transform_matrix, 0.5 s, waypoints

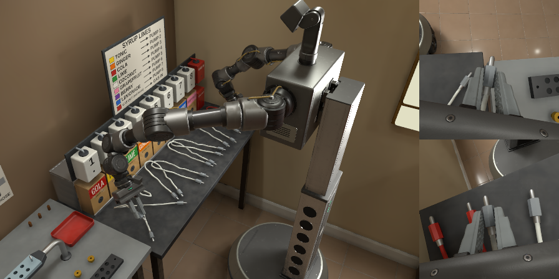R 446 -316 48, -60 5 -79, 9 100 0, 16. L 396 614 178, -58 15 -80, 21 98 3, 17. Camera -325 1288 1295, 41 -67 -62, -84 -53 1
right matrix: -0.791 0.091 -0.605 0.446 0.074 0.996 0.053 -0.316 0.607 -0.003 -0.795 0.048; gripper: 0.016
left matrix: -0.789 0.211 -0.577 0.396 0.155 0.977 0.146 0.614 0.595 0.026 -0.804 0.178; gripper: 0.017

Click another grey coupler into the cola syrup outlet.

right matrix: -0.794 -0.045 -0.606 0.445 -0.034 0.999 -0.029 -0.345 0.607 -0.002 -0.795 0.052; gripper: 0.000
left matrix: -0.522 0.833 -0.183 0.449 0.652 0.528 0.544 0.619 0.550 0.165 -0.819 0.158; gripper: 0.000
